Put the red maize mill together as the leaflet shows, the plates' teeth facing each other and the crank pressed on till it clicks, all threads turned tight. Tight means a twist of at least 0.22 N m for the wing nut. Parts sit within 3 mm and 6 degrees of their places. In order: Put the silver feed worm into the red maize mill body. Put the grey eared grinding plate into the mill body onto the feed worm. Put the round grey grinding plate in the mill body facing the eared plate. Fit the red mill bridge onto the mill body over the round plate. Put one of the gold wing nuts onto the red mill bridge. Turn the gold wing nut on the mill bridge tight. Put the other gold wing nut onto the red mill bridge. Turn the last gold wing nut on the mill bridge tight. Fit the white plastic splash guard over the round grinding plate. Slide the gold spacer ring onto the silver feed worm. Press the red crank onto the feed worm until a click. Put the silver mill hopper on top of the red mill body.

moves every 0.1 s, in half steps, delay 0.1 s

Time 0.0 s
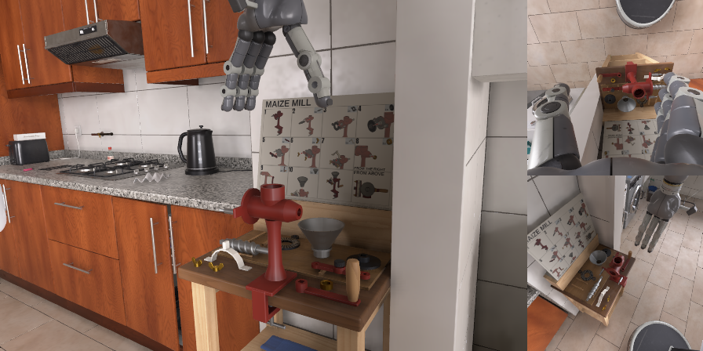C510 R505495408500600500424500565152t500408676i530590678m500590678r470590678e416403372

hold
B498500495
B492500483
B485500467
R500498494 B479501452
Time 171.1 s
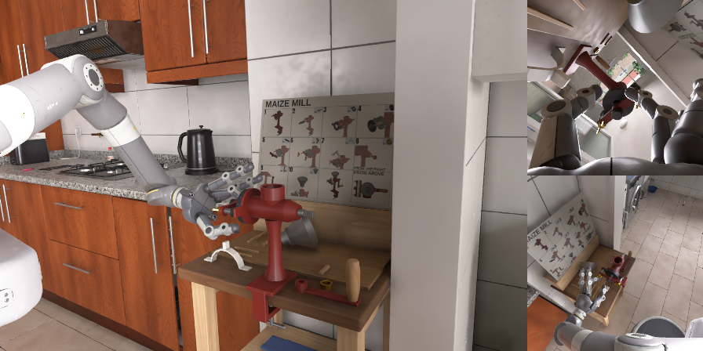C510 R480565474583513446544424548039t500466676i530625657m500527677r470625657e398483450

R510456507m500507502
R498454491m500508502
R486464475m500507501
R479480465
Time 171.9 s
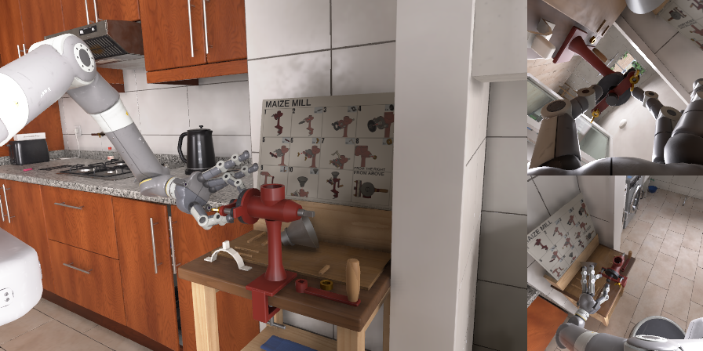C510 R477558468583514446543424548051t500466676i530625657m500540679r470625657e396473446

R509542513m500492498
R521532531m500490498
R527512539m500492499
R529492539
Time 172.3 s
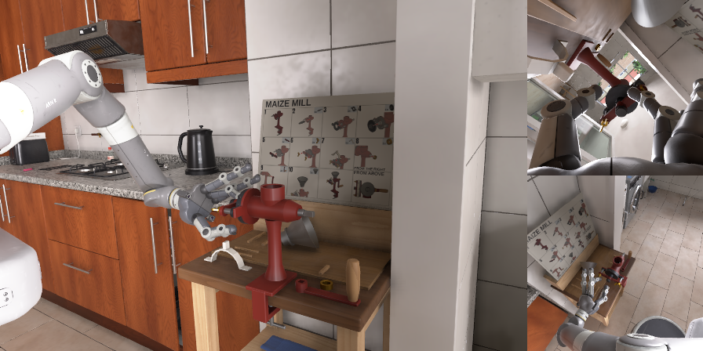C510 R479566471583513446543424548041t500466676i530625657m500530677r470625657e398481449

R524470527
R515458514m500504501
R503452497m500507502
R491458479m500509502
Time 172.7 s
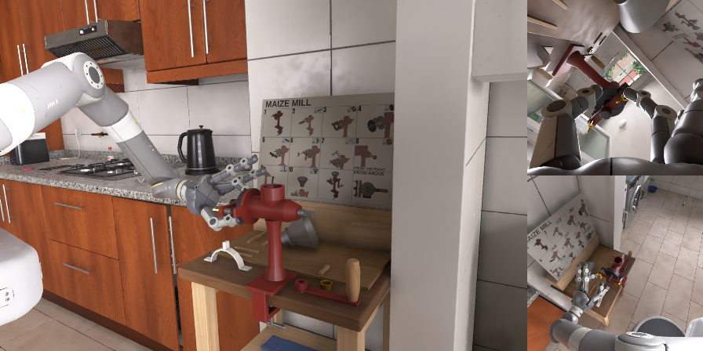C510 R482560476583513446544424548036t500466676i530625657m500525676r470625657e398482449

R480476467m500509502
R475496462m500506501
R478518467
R486534475m500499500
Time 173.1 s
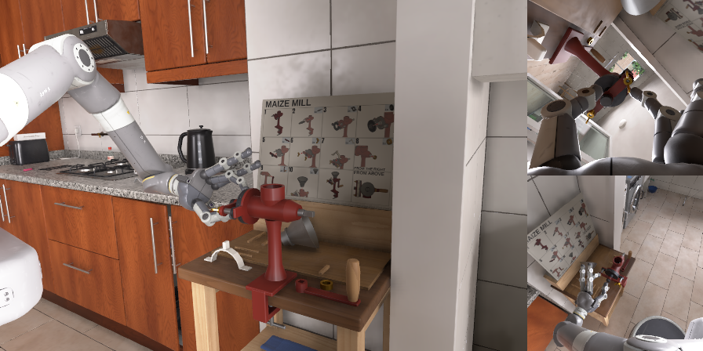C510 R478556469583514446544424548049t500466676i530625657m500538679r470625657e396473446

R496542493m500496499e511526511
R506544508m500494499
R518534526m500492498
R527520539m500493499
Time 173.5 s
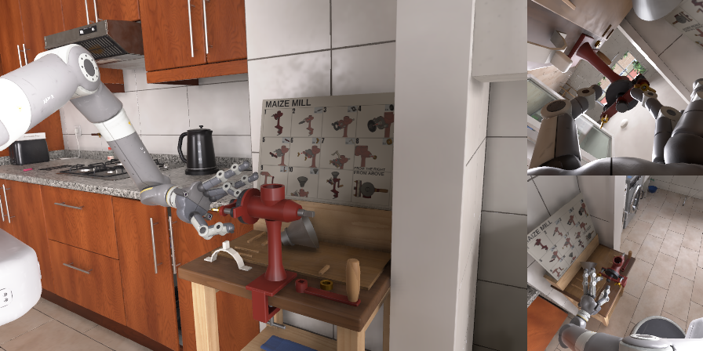C510 R478565468583513446543424548048t500466676i530625657m500537679r470625657e397478448

R529496539m500495499
R525474530m500500501
R515460514m500504501
R506456502498500501500t500504500m500500502
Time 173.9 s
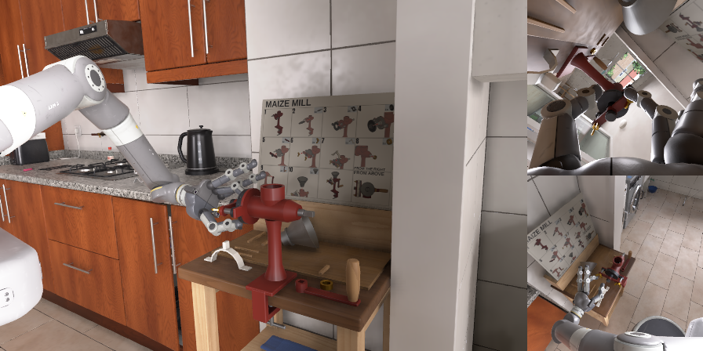C510 R482563476583513446544424548036t500466676i530625657m500525676r470625657e399483450

R503466497486498506500t500505500
R503482497474498511500
R502492499467498514500t500501500
R504496501465498513500t500504499i500498502m500493498r500498502
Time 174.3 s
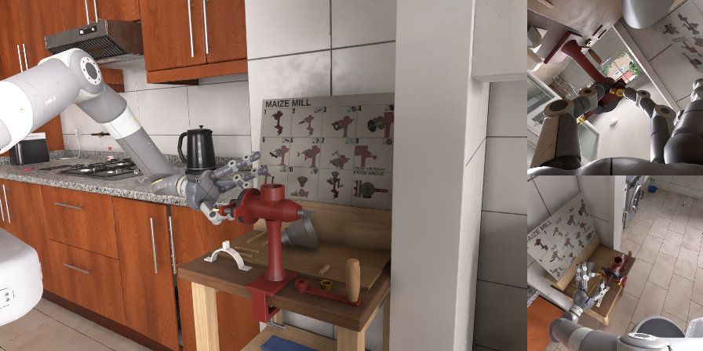C510 R483557475583511445548435559032t500470676i530625657m500525678r470625657e398480449

R504496501465498513500t500509497i500495505m500486495r500494505
R502496501467498514500t500512497i500493506m500482494r500493506
R502494499467496514500t500500501i500501499m500506502r500502498
R502496499465496513500m500512504
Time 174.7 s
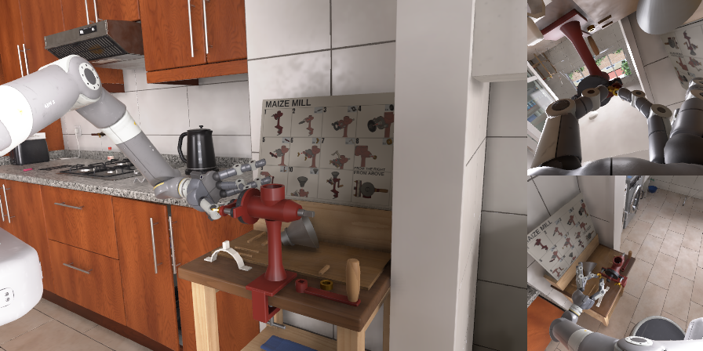C510 R484556475583506444552455572015t500476674i530621660m500515674r470620661e396483450

R502494499466498511500t500494502m500515504
R504496499470498510500t500497501m500507501r500502498e499508502
R502498499481498507500m500501500
R501498498
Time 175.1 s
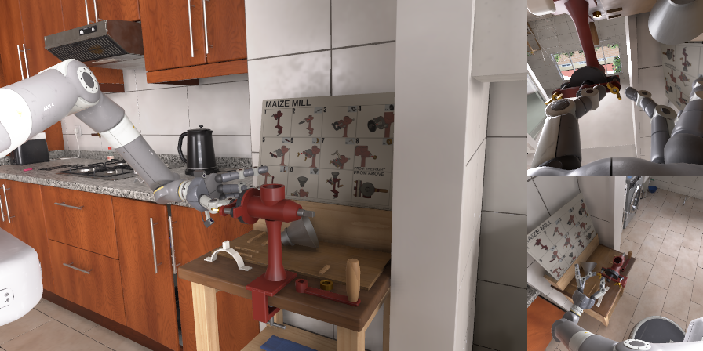C510 R484555475584500445554482582032t500472676i530624657m500527678r470624657e395485451

hold
hold
Rt500504500m500496500
Rt500505500m500495500
Rt500505500m500495500
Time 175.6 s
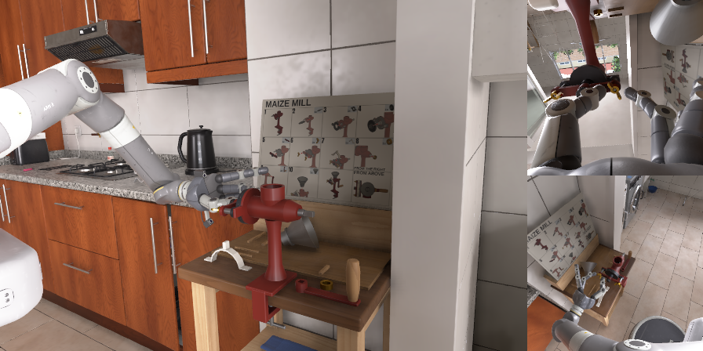C510 R484555475584500446554483583030t500473676i530624657m500525678r470624657e394485451

Rt500505500m500495500
Rt500505500m500495500
Rt500503499m500496499
Rt500512496i500496504m500482493r500495504
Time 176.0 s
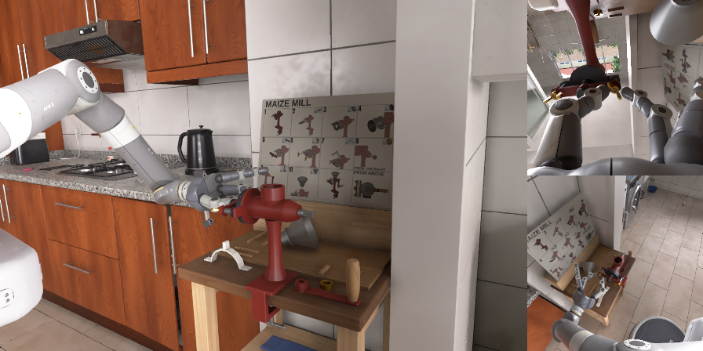C510 R484555475584500446554483583018t500478676i530624657m500519678r470624657e395485451

Rt500504499i500500501m500494498r500499501
Rt500510496i500494505m500485494r500495505
Rt500508497i500493506m500487495r500492506
R500500500505500497500t500505499i500490508m500493498r500492506
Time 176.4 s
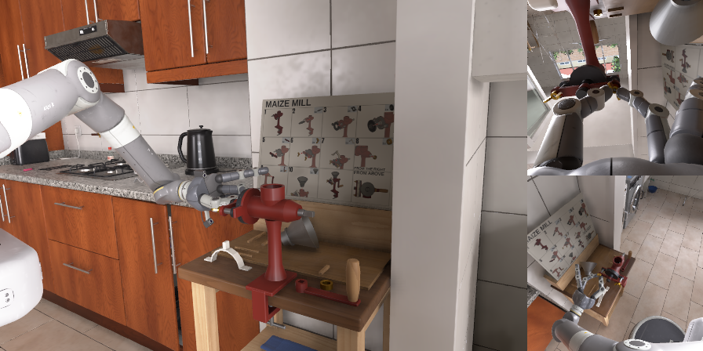C510 R484555475584500446554483583005t500484674i530622659m500512676r470622659e395485451

R501500498533500480500t500502500i500493505m500496499r500492506
R501502498560500463500i500494504m500498500r500492505
R502502499571502455500t500500501i500496503r500492505
R502500499574502452500t500499501i500496502m500500501r500492505
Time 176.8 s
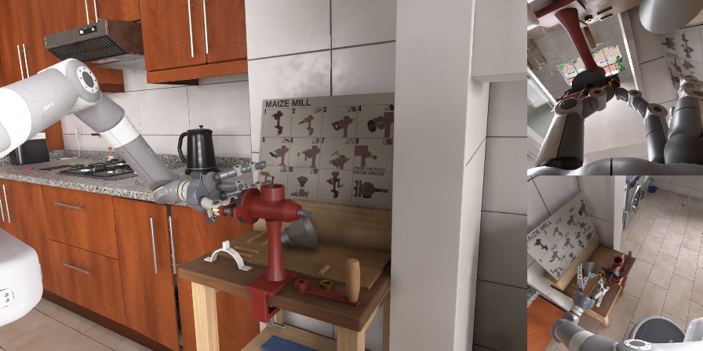C510 R484555476584500446550463578000t500487674i530612668m500510675r470614666e395485451

R502500499574500452500i500499500m500501501r500494504e511498499
R502502499574498452500t500498501i500504497m500501501r500499501
R504500499574500452500i500503498m500501500r500505497
R504500499574500452500i500504497m500501500r500508495
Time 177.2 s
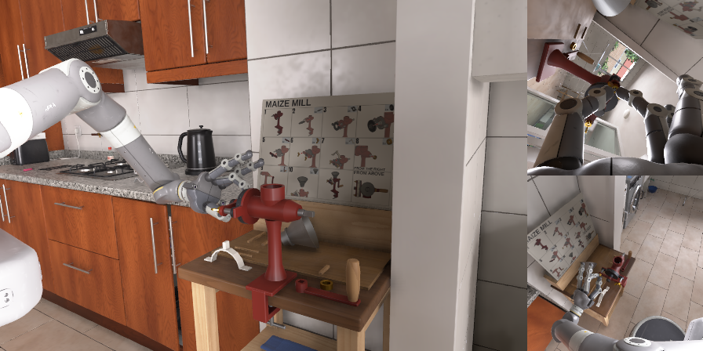C510 R484555475584500445523410536003t500485675i530609669m500512677r470605671e396485451

R504500499574500452500t500499500i500504497r500509494
R505498497575500452500i500506496r500508495e513494497
R505498497575498452500i500506496m500499500r500506495
R505498497571500453500t500501500i500504496r500505496
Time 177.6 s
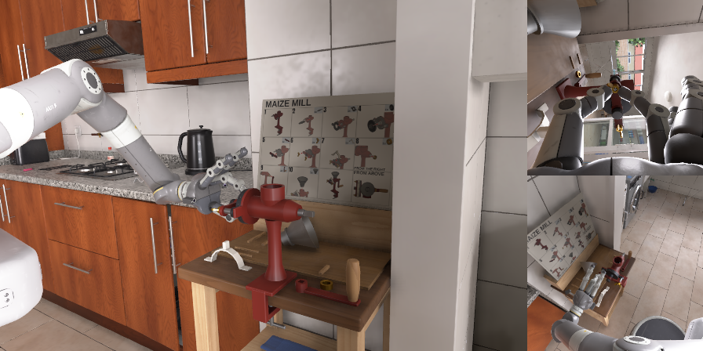C510 R484555475584500445488403481010t500482676i530615665m500516678r470614665e397484451

R504498499561500461500i500504497r500504496
R504498499545500471500i500502498m500497499
R505498497525500484500r500506495
Ri500500499
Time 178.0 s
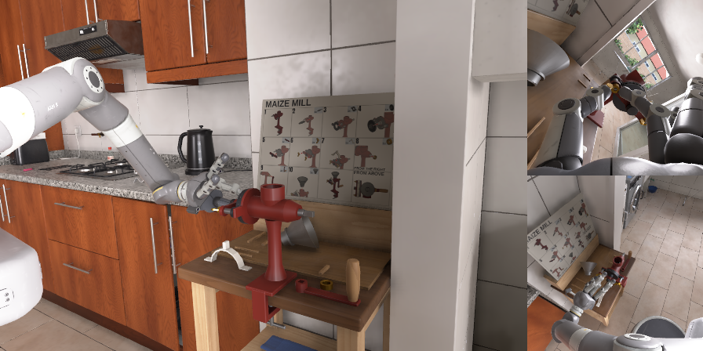C510 R484555476584500445463427443013t500481676i530621660m500517678r470615665e398484450

hold
hold
R505498497493500504500t500503499m500496499
R505498497485500508500t500502499i500504496m500497499r500503498
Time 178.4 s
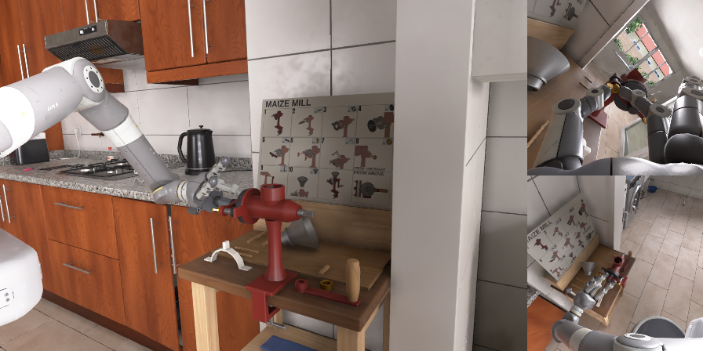C510 R484555476584500446462429441013t500481676i530616665m500517678r470617663e398484450

R505498497490500506500t500501500i500502499m500499500r500501499
Rt500499500i500501500m500501500r500499500
Rt500497500m500503500r500499501
Rt500496500m500504500r500498502
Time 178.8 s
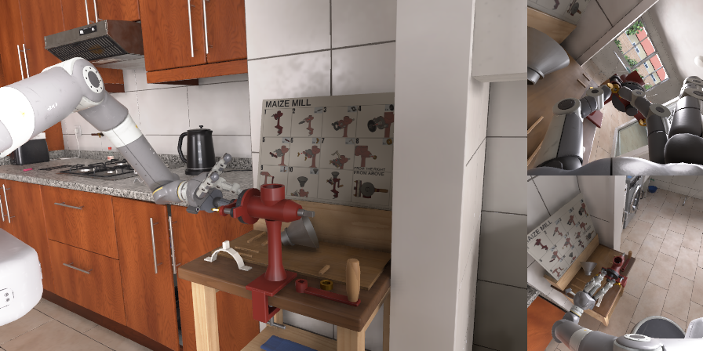C510 R484555475584500446465423447012t500481676i530616664m500517678r470618663e398484450

Rt500496500m500504500r500497503
Rt500497500m500503500r500499500
Rt500497500r500501499
R499500502t500496500i500502498m500502500r500504497
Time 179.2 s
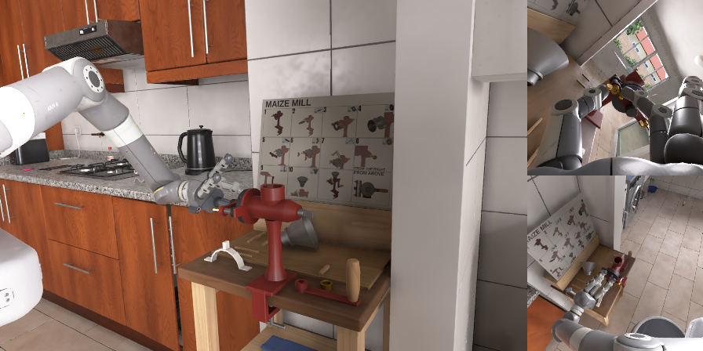C510 R484555475584500446465423446021t500477676i530615665m500521678r470615665e398484450

R490500507497500503500t500497500i500506495m500502500r500506495
R480500513493500504500t500497500m500504500r500505495
R467500520490500507500i500509492r500504496
R465500521487500509500i500508493
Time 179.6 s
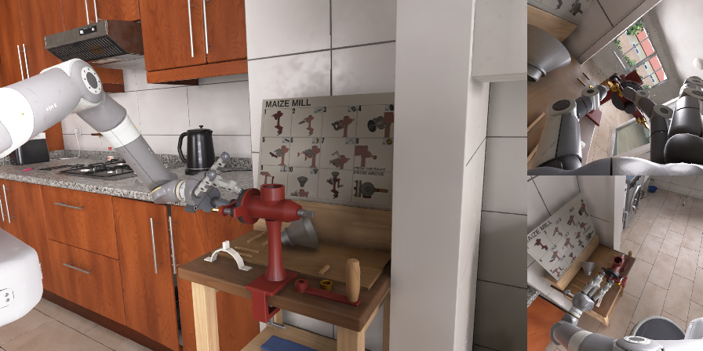C510 R481555477584500446467421449028t500473676i530618663m500524678r470618662e396485451

R477500514i500505496r500506495
R493500504498502501500i500505496r500503497
Ri500504496r500505496e504500499
Rr500503497
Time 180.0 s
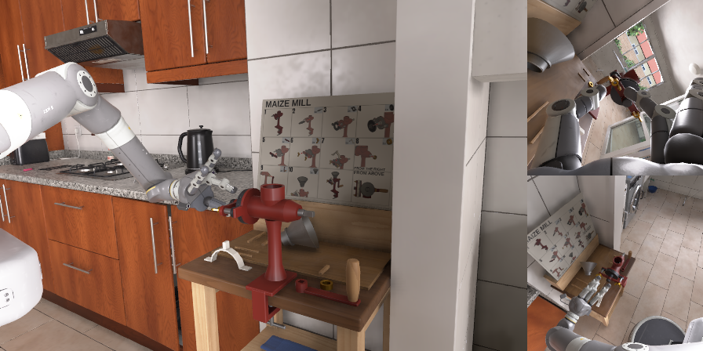C510 R477555480584500445469417453030t500472676i530623659m500526678r470621660e393486451

hold
R500502500499500502500i500505496
R498504499495498509500i500505496r500501499
R494504498491498518500
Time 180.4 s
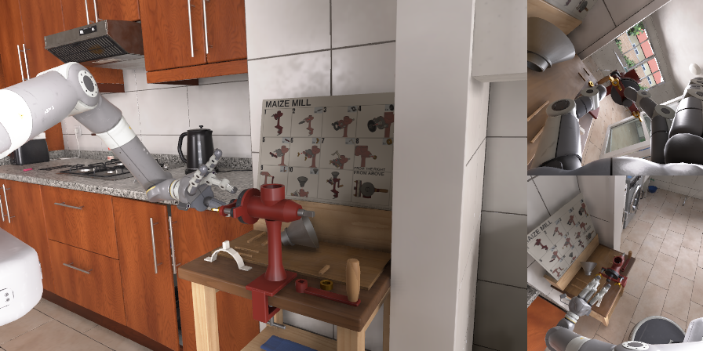C510 R477555480584501445471416454030t500472676i530623659m500526678r470624657e394486451

R492504498488498528500i500501499
R492506498487498534500
R491506495487496534500
R490506497487496534500
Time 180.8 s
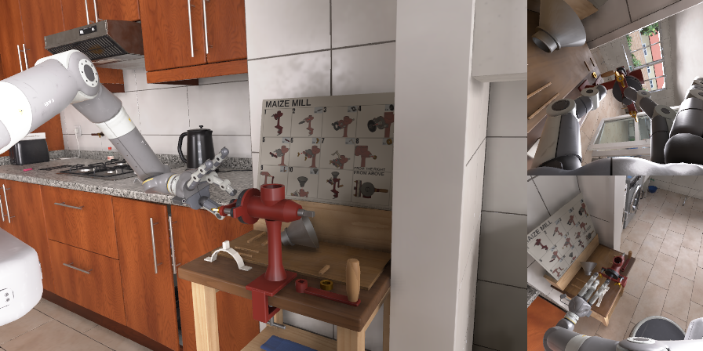C510 R475557480583514446491408462030t500472676i530624658m500526678r470625657e396480449

R492506498487494534500
R495508496487492534500
R495508495487492534500e529466479
R495506496487492534500
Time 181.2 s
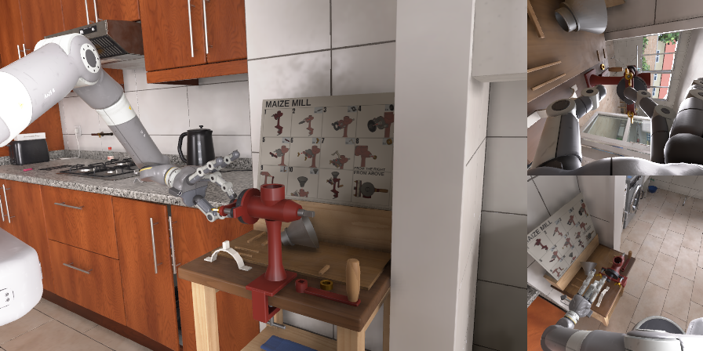C510 R474559479581529448517405473030t500472676i530623658m500526678r470625657e399472445

R497508495487490534500
R495508495489488532500
R495506495489488532500
R497506495489488532500
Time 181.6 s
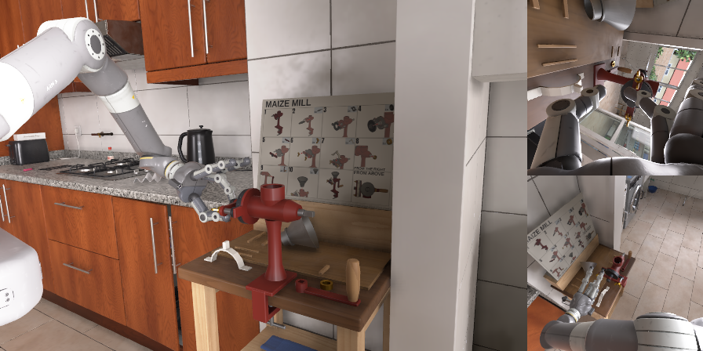C510 R472561478576544451542410485030t500472676i530623658m500526678r470625657e405466440

R497508495489486532500
R498508493491484531500
R500508494491482531500
R500508494491482531500
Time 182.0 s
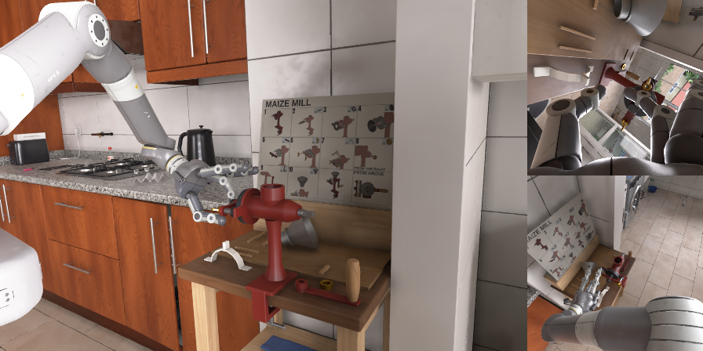C510 R471563477569557456563422498030t500472676i530623658m500526678r470625657e410460435

R498508493491482531500
R500506494491480531500
R500506494492480529500
R500508494494480529500
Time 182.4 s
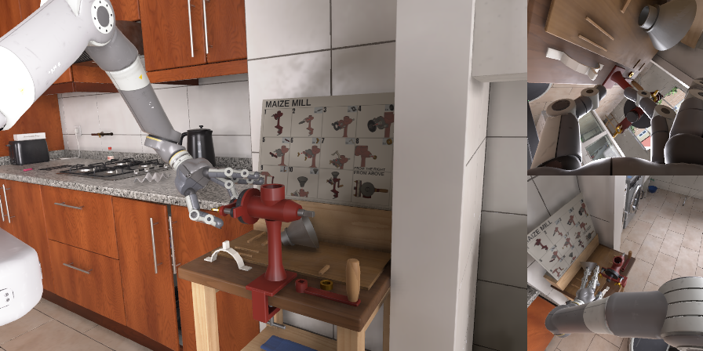C510 R471565476561569461578439514030t500472676i530623658m500526678r470625657e415454429

R500508494496478530500
R502506492496478528500
R502506492496476528500
R502506494496476528500e534486468
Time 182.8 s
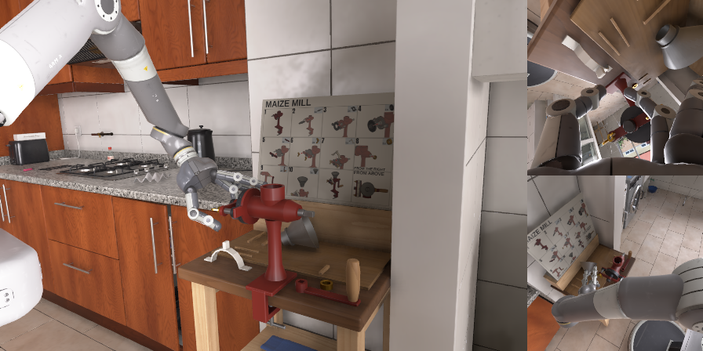C510 R471567475551580468585458531030t500472676i530623658m500526678r470625657e421450423

R502506494497476526500
R502506494499474527500
R502506494499474525500
R502506494499474525500
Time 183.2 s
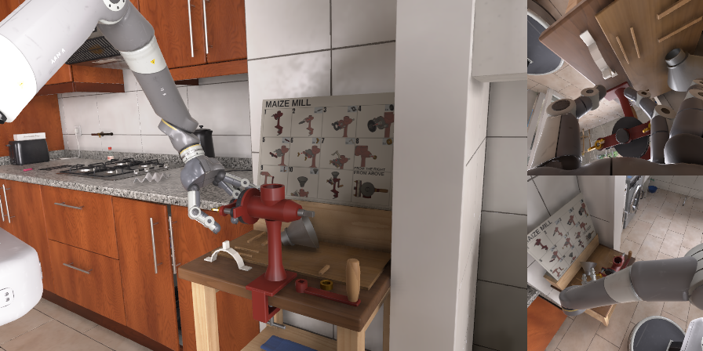C510 R471569474539588475584477549030t500472676i530623658m500526678r470625657e427447416

R502504494501472525500
R502504494502472523500
R502504494504472524500
R503506497504472524500
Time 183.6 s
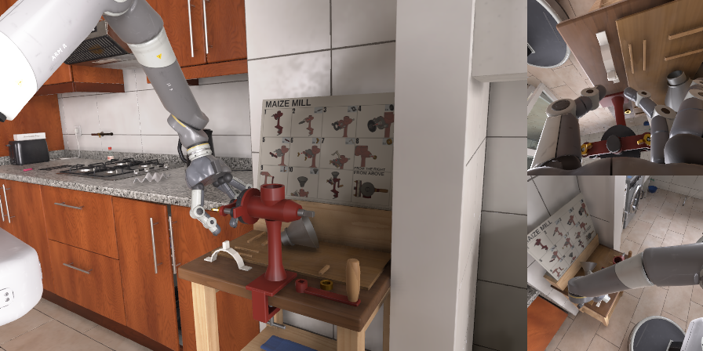C510 R471570473529594481576489564030t500472676i530623658m500526678r470625657e433445409

R504504495504472522500
R501504496505474520500
R501508496506478516500
R502514499505484512500
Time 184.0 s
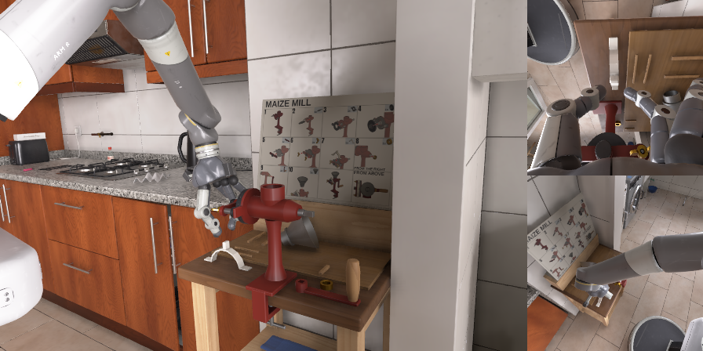C510 R471571472515598490559499581030t500472676i530623658m500526678r470625657e439445402

R502512499502492507500
R501510498
hold
hold
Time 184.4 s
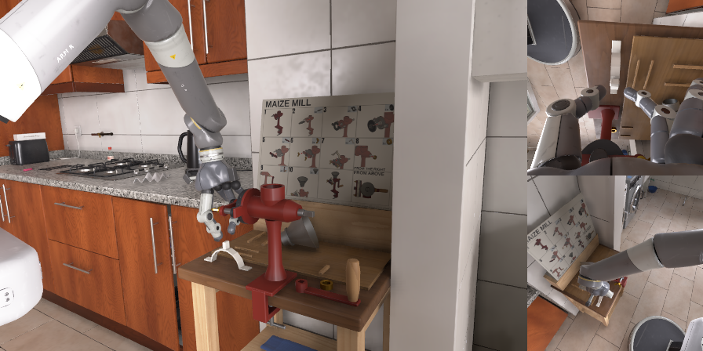C510 R471574472512599492555500584030t500472676i530623658m500526678r470625657e442446401

hold
R500508500e508508500
R500518500
R502524499
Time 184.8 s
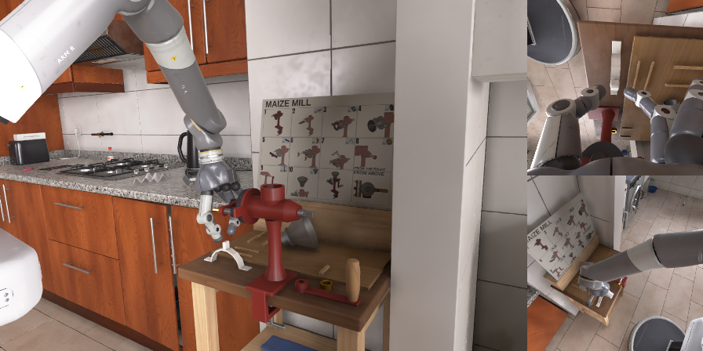C510 R471575472512599492555500584030t500472676i530623658m500526678r470625657e443447401

R502524501
R502522501
R502518499498500499500
R501512498
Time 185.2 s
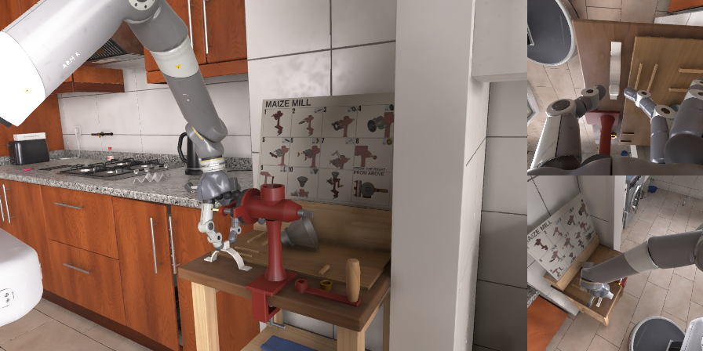C510 R471580472512599492555500584030t500472676i530623658m500526678r470625657e445450402

hold
hold
R500500500t500505500m500496500
Rt500506500
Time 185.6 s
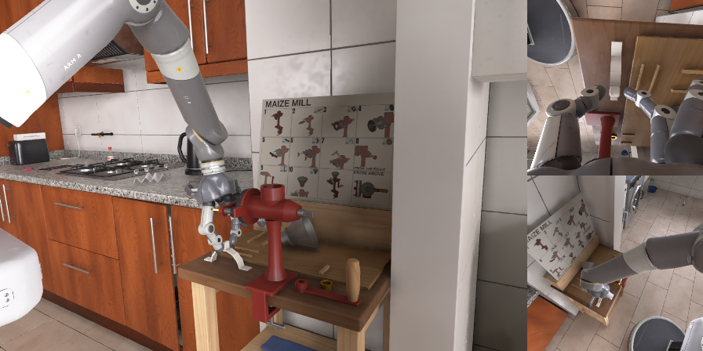C510 R471581471512599491555501584030t500472676i530623658m500526678r470625657e445450403

Rm500496500
Rt500506500m500495500
Rt500506500
Rm500496500
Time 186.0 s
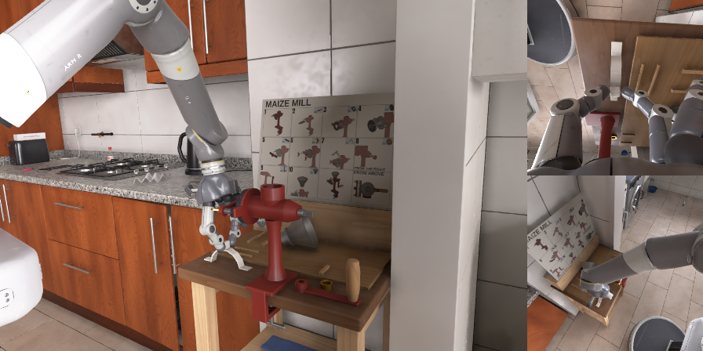C510 R471582472512599491555501584018t500479676i530623658m500521678r470625657e445450403

Rt500501500m500499500
Rt500511495i500499500m500482493r500497503
Rt500522490i500496503m500466483r500493506
Rt500530484i500492506m500456474
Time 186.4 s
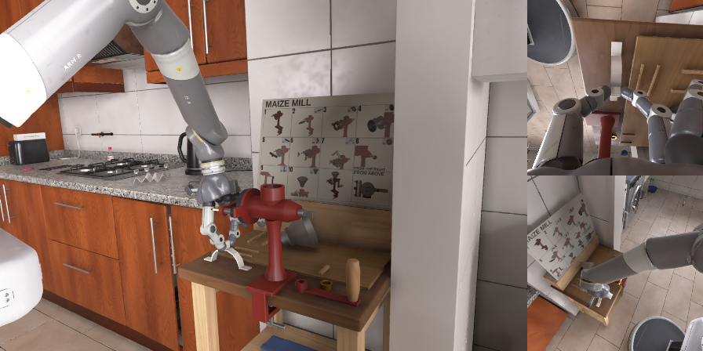C510 R471582472512599491555501584014t500482676i530621660m500519678r470624658e445450403

Rt500528485i500493506r500492506
Rt500529485i500495504m500456474r500492506
Ri500497502r500492506
Rr500492505
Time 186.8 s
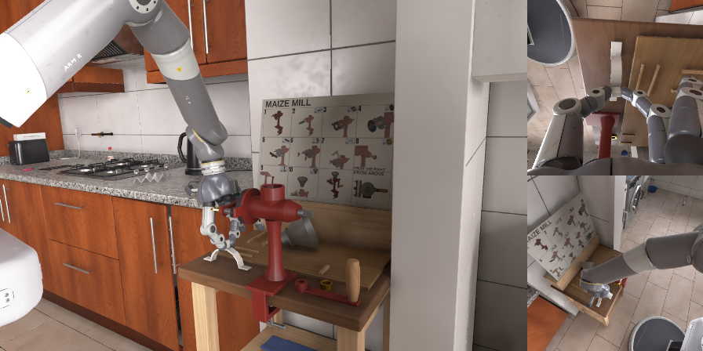C510 R471582472512599491555501584012t500483675i530612668m500518677r470616664e445450403

Ri500498502r500492505
Ri500497502r500492505
R500494500r500492505
R499486502t500528486i500499501r500492505
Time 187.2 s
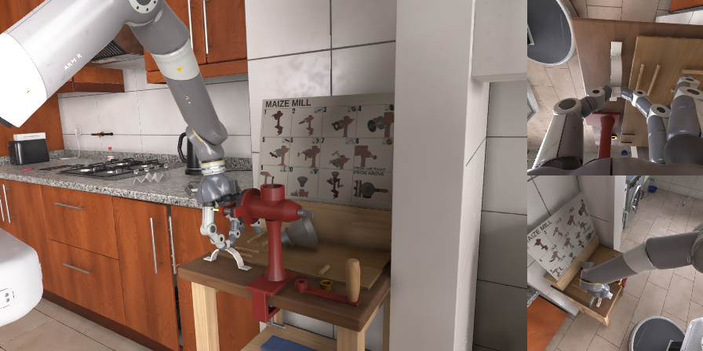C510 R471581472512599491555501584012t500483675i530608671m500518677r470605671e445450403

R499474502
R498466501502502501500
R494454507502510501500
R492444514500518500500
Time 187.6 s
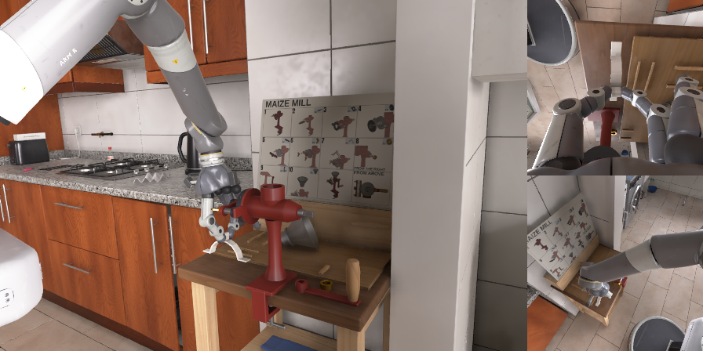C510 R471575472512599492556500583012t500483675i530607671m500518677r470598675e444448401

R488438522501526502500r500501499
R487436523501532502500
R488438520501536502500
R487442515501538502500r500498500e487488496
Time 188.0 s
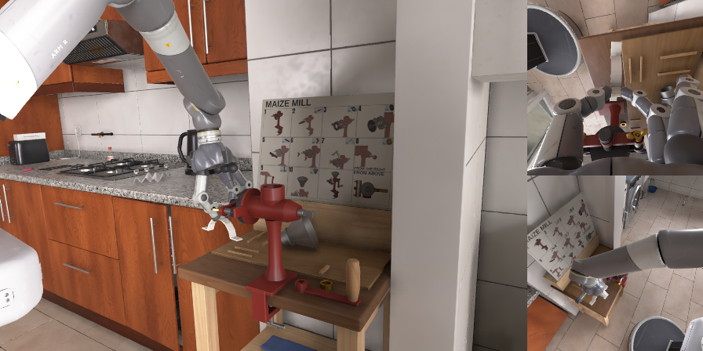C510 R468561477509599491572500569012t500483675i530608670m500518677r470599675e439444401

R489446511501538502500e489488495
R492450506502538501500r500497501e487488494
R493454504502536501500e485490494
R496458501499536502500
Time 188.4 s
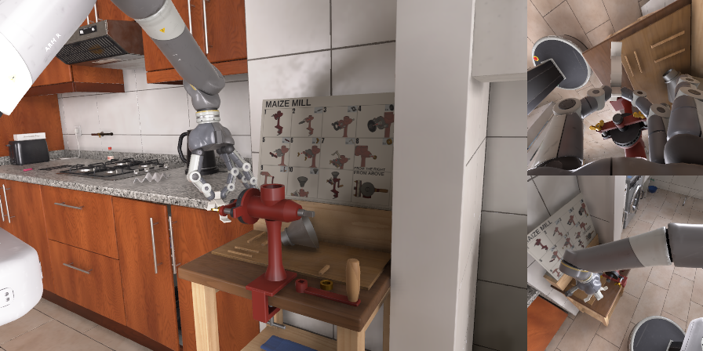C510 R466550479505599491589499545012t500483675i530608670m500518677r470596675e435441399

R500462494499536502500
R503464490499538502500
R504466487499538502500
R508470486499536502500
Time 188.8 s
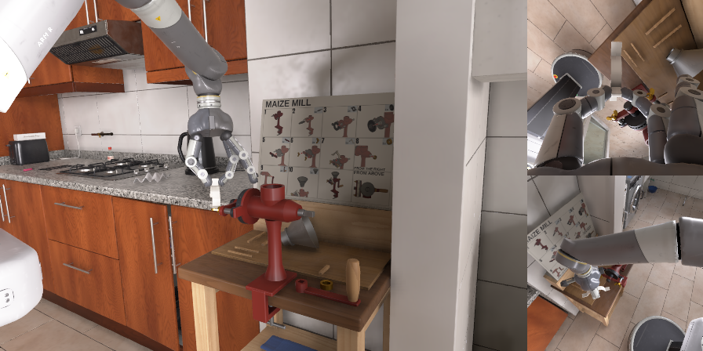C510 R466541477501599490598500517012t500483675i530608670m500518677r470595676e432439398

R514472481499536502500
R517474476498538501500
R523478471498538501500
R528480468498536501500
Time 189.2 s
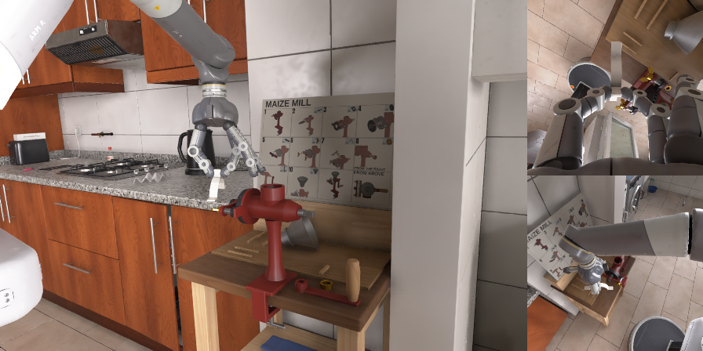C510 R469535473497599489599501488012t500483675i530608670m500518677r470595676e430437395

R537480465498536501500
R542482460498536501500
R550486456496536499500
R552488454496534499500
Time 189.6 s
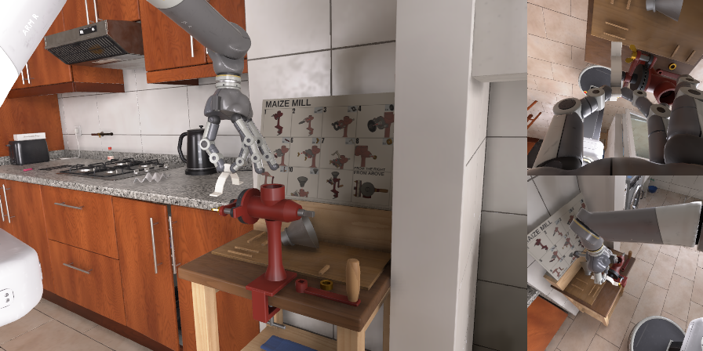C510 R477531464494599489592502461012t500483675i530608670m500518677r470595676e431435392

R545496465498524501500
R532506474498516501500
R516512488498508499500
R505510497
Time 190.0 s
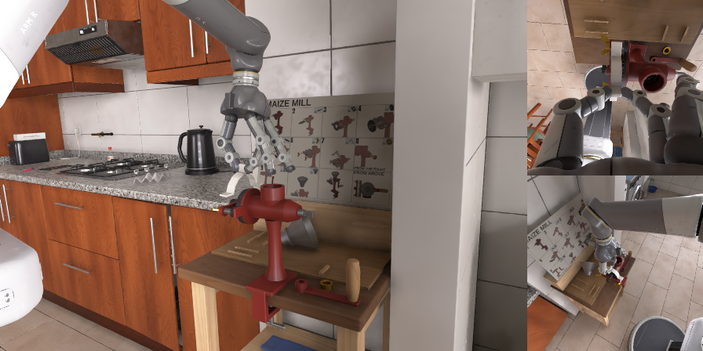C510 R485531457491599489584501446012t500483675i530608670m500518677r470595676e433436390

hold
hold
hold
R498502499497500495500
R496506501496498493500
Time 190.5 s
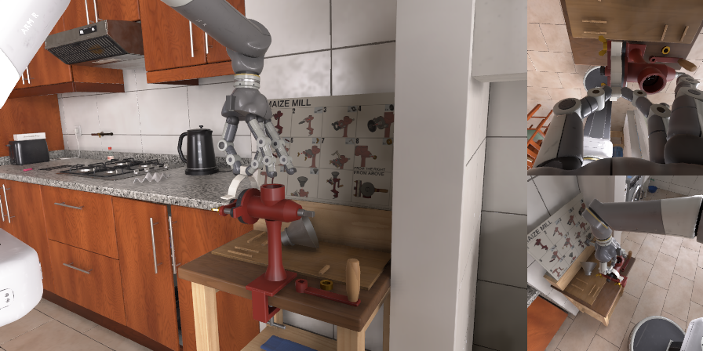C510 R486532457492599488584501445012t500483675i530608670m500518677r470595676e433436390

R495508503494498492500
R496512501494500492500
R498518501e504502501
R498520501499498498500
